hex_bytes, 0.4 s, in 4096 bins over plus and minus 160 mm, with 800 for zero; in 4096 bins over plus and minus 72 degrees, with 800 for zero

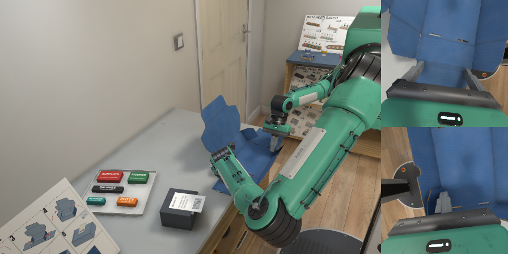R 313 795 1085, -18 95 -26, -84 -1 54, 0. L 116 812 898, 24 88 40, 85 1 -52, 104. Base. Camera 1649, -4 52 86, 100 7 0

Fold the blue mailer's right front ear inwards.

69E9365DF800800800DF68887776B380E809804526800800800
